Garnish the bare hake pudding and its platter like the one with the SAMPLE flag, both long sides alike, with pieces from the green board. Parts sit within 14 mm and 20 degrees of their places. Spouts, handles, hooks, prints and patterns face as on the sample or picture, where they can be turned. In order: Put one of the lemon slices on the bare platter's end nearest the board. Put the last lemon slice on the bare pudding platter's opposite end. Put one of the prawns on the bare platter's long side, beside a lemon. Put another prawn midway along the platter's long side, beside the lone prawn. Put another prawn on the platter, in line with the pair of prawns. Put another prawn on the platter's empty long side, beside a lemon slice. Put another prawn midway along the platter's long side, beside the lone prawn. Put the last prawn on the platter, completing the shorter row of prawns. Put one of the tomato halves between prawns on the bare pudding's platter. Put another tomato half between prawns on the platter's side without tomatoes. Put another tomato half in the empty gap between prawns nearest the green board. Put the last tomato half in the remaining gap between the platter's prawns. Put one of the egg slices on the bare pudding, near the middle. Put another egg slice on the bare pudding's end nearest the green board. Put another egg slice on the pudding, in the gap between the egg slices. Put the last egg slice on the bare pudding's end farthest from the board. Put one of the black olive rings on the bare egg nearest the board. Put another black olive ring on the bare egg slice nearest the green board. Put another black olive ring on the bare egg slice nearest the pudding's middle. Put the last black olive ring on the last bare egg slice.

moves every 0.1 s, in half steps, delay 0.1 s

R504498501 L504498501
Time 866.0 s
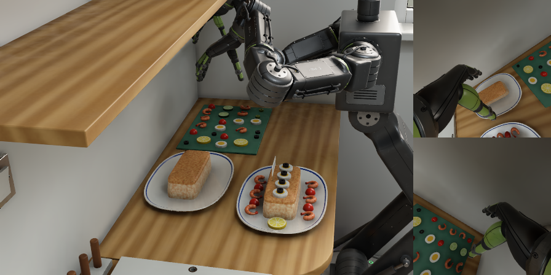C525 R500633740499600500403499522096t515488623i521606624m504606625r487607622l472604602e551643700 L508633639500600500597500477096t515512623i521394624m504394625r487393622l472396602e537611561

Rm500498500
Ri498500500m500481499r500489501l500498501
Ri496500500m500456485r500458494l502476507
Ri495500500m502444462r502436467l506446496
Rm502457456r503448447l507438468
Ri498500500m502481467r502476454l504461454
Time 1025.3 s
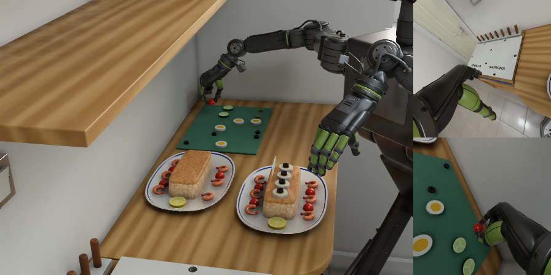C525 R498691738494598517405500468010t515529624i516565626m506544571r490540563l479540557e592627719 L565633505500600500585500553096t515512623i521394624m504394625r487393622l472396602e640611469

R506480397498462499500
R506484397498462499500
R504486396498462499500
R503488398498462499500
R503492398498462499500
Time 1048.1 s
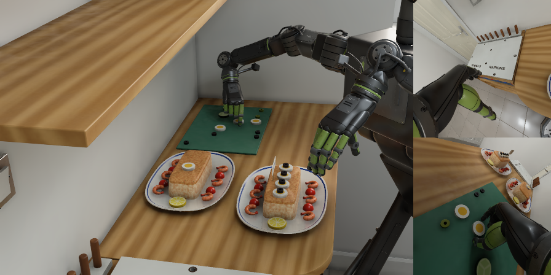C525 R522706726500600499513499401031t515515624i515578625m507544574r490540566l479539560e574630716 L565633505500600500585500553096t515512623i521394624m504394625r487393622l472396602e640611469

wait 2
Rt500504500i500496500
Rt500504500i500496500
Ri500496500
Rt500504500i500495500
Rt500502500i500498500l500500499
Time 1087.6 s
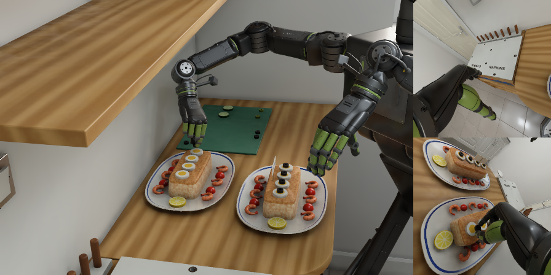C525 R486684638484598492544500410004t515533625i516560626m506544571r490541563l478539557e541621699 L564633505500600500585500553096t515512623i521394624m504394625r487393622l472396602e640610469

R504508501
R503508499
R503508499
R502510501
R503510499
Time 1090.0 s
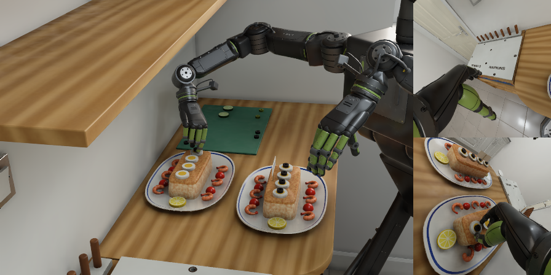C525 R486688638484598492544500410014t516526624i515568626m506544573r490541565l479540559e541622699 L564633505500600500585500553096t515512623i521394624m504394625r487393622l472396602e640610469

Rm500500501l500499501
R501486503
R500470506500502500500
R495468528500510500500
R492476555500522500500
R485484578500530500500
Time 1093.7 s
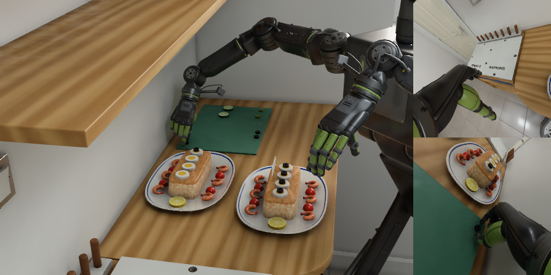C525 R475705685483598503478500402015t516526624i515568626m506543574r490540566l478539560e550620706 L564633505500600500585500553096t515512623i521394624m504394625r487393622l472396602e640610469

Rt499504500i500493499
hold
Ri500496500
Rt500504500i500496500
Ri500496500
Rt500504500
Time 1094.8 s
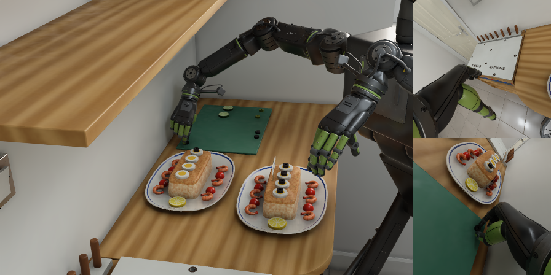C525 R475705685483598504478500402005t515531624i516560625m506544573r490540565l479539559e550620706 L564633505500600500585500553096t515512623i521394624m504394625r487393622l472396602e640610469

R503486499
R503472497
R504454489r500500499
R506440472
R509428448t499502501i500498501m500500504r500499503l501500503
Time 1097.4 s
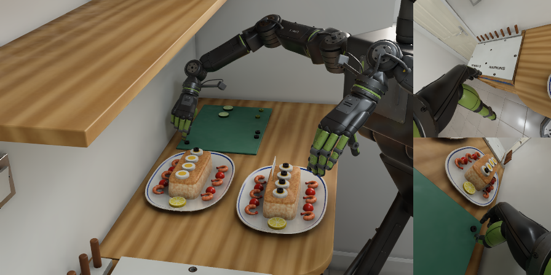C525 R476700685482598503478499402017t515524625i515569625m506544574r490540566l479540559e552618708 L565633505500600500585500553096t515512623i521394624m504394625r487393622l472396602e640610469

R503510499
R503508497
R503508499
R503508499
R503508499
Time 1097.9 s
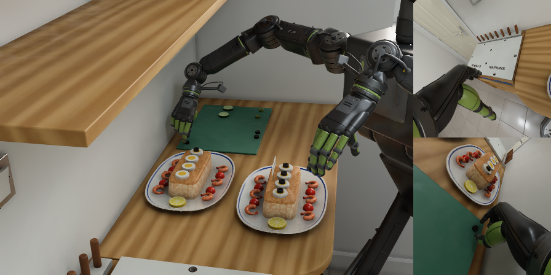C525 R476703685482598503478499402017t515524625i515569625m506544574r490540566l479540559e551619707 L564633505500600500585500553096t515512623i521394624m504394625r487393622l472396602e640610469

R502508501
R502508501
R503508499
R503510499
R503496499
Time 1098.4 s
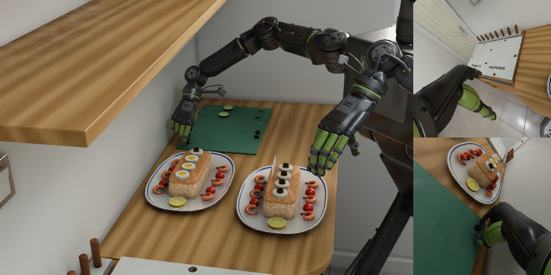C525 R475705685482598503478499402017t515524625i515569625m506544574r490540566l479540559e550620706 L565633505500600500585500553096t515512623i521394624m504394625r487393622l472396602e640610469

hold
hold
hold
hold
hold
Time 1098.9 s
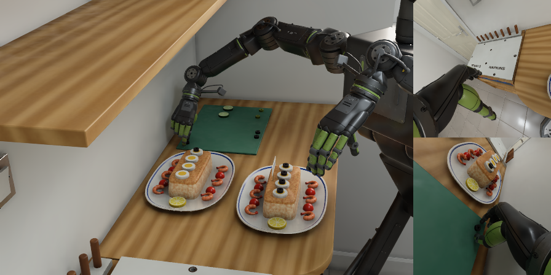C525 R475705685482598503478499402017t515524625i515569625m506544574r490540566l479540559e550620706 L564633505500600500585500553096t515512623i521394624m504394625r487393622l472396602e640610469

Rt500506500i500495500
R503498499
Rt500506500i500495500
Rt500505500i500494500
Rt500505500
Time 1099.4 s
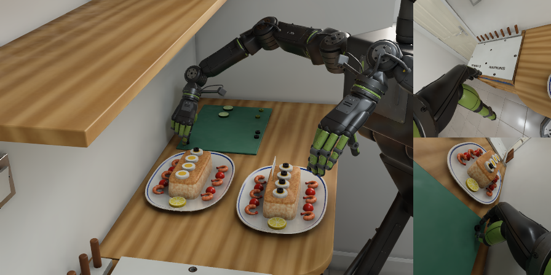C525 R475705685482598503478499402009t515530625i515565626m506544574r490540566l479540559e550620706 L564633505500600500585500553096t515512623i521394624m504394625r487393622l472396602e640610469

Rt500505500i501494500
Rt500505500i501493500
Rt501503499i501495499m500500499
Rm500500498r500500498l500500499
Rm500500497l500500498
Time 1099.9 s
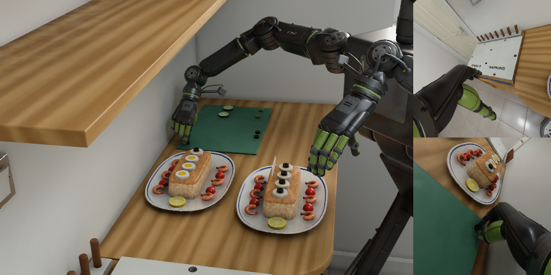C525 R476705685482598503478499402003t515534625i515561627m506544574r490540566l479540559e550620706 L565633505500600500585500553096t515512623i521394624m504394625r487393622l472396602e640610469

R502494501t500503499m500500497r500500498
R502482501r500501498
R503464493
R505446482t500503499i500498499m500500499l501500499
R508432462
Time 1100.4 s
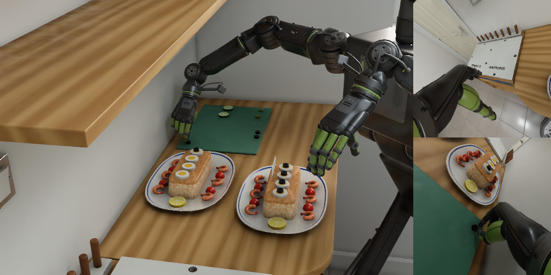C525 R476702685482598503478499402000t515536624i516557625m507544571r490541563l478540557e552619707 L564633505500600500585500553096t515512623i521394624m504394625r487393622l472396602e640610469

R510428442501502498500t500503501i500497501m500500504r500499503l500500503
R507452453t500502501i500498501
R503480482t499502501i500497501
Rt500505500i501495500
R502498501t500503499i501496499m500500499l501500499
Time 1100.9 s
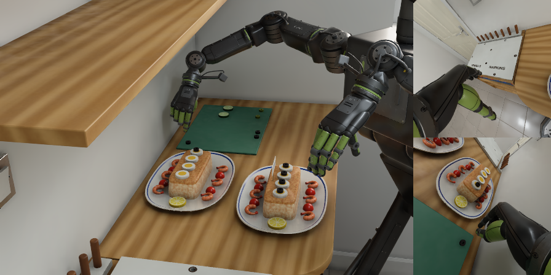C525 R477689676483598504477500403000t515539625i516555626m507544574r490540565l478539560e556616710 L565633504500600500585500553096t515512623i521394624m504394625r487393622l472396602e640610469

Rt500504499i501495499m500500497r500501498l501500498
Rt500505499i500495499
Ri500497499l500500498
R502500501t500505499
R502510511t501499499i500503500l500499500
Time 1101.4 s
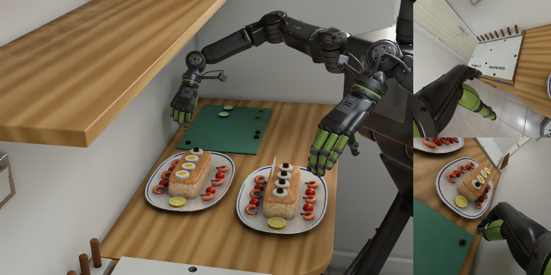C525 R477689676483599504477500403000t515540625i517551625m507544572r490541564l479540558e556616710 L565633505500600500585500553096t515512623i521394624m504394625r487393622l472396602e640610469

R504524523t500490500i498515502m500500502r500500502l500500502
R504536534t500485499i498518500m500500503
R504540538l500500502
R505534532
R503522520499498502500
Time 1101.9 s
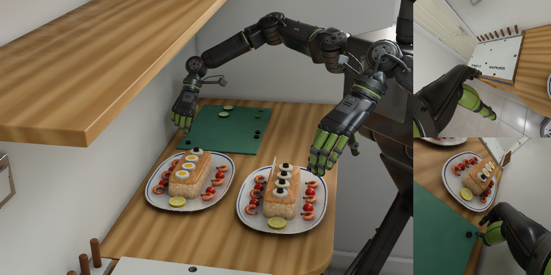C525 R477696682483599504478500403011t515528624i515565626m507544574r490541565l479539559e554617709 L564633505500600500585500553096t515512623i521394624m504394625r487393622l472396602e640610469

R503508508
R504498501500500500500i500501500
hold
hold
hold
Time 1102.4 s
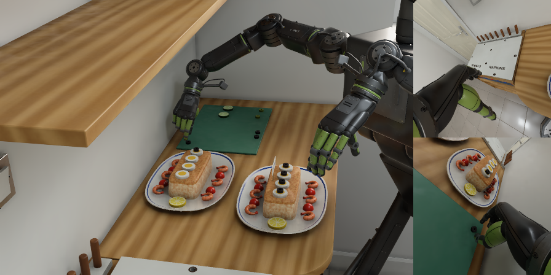C525 R477700685483598503478499402017t515524624i515569626m507544575r490541566l479539560e553618708 L565633505500600500585500553096t515512623i521394624m504394625r487393622l472396602e640610469

hold
R503502499
R502506501
R502508501
R502508501
R503508499
R504508500
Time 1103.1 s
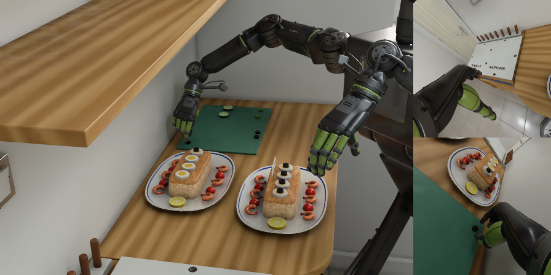C525 R477702685483599503478499402017t515524624i515569626m507544575r490541566l479539560e552618708 L564633505500600500585500553096t515512623i521394624m504394625r487393622l472396602e640610469

R504508500
R503508499
R503508499
R503508499
R503508499
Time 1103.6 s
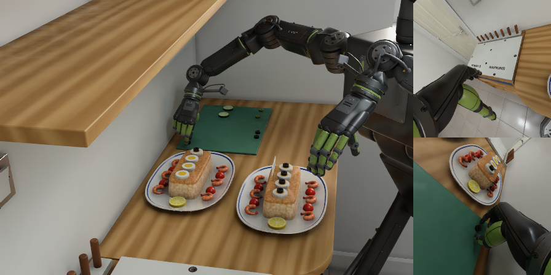C525 R477705685483599503478499402017t515524624i515569626m507544575r490541566l479539560e551619707 L564633505500600500585500553096t515512623i521394624m504394625r487393622l472396602e640610469

R502496501
hold
hold
R503498499
hold
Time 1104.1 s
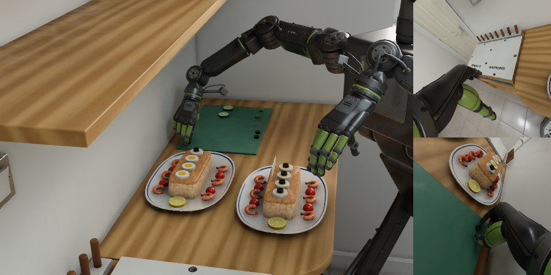C525 R477705685483599503478499402017t515524624i515569625m507544575r490541566l479539560e551619707 L564633505500600500585500553096t515512623i521394624m504394625r487393622l472396602e640610469

hold
Rt500504500i500495500
hold
Rt500504500i500494500
Rt500504500i500494500
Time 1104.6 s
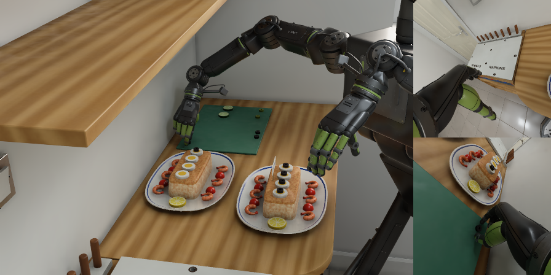C525 R477705685483598503478499402013t515527624i515566626m507544575r490541566l479539560e551619707 L565633505500600500585500553096t515512623i521394624m504394625r487393622l472396602e640610469

Ri500494500
Rt500503500i501494500
Rt500503500i501493499
Rt501500500i500497499
Rt501502499i501496498m500500498r500500499l500500499
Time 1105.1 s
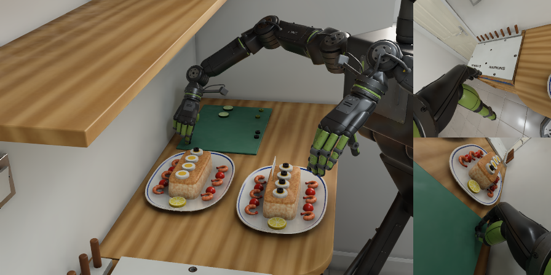C525 R477705685483598503478499402006t515530624i516560626m507544575r490541566l479539560e551619707 L565633505500600500585500553096t515512623i521394624m504394625r487393622l472396602e640610469

Rt501503499m500500497r500500498l500500498
Rt500505499i500497499
Ri500497500m500500497r500500498l501501498
R503494499
R503484499
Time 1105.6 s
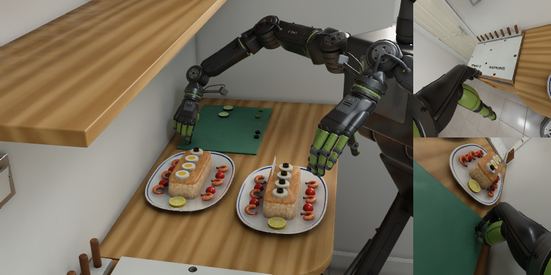C525 R477705685483598503478499402005t515531624i516558625m507544571r490541564l479539558e551619707 L564633505500600500585500553096t515512623i521394624m504394625r487393622l472396602e640610469

R501472496
R503454486i501497499l500500499
R505436470r499500499
R508426445t500502501i500497501m500500504r500500503l500499503
R508442447i500498501
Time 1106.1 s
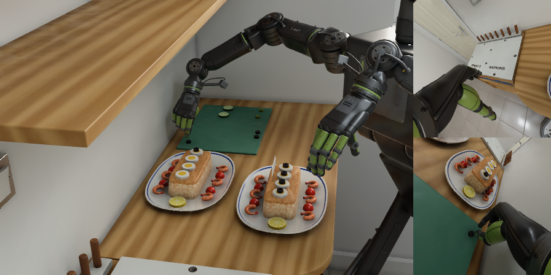C525 R478696682483598503478499402000t515534623i517555625m507544570r490541563l479540556e555617709 L564633505500600500585500553096t515512623i521394624m504394625r487393622l472396602e640610469

Rt500503501i500496500
R501494496t500505500
R502498501500500500500t500505500
Rt500506499
Rt500503499i500499500
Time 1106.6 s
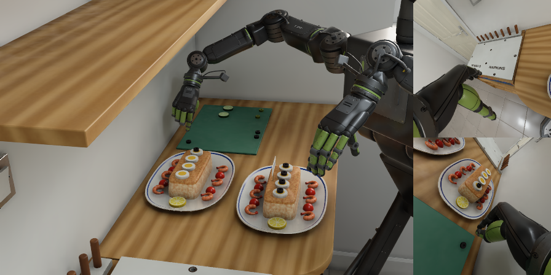C525 R478689676483598504478500402000t515538625i517550625m507544574r491541566l479539560e557615710 L564633505500600500585500553096t515512623i521394624m504394625r487393622l472396602e640610469

Rm500500499r500500499l500500499
Rt501504499i501497499
R502498501m500500498r500500498l500500498
R501508509t501500499i500501500l500500499
R500520522t500492500i498510501m500500501r499500500l500500501
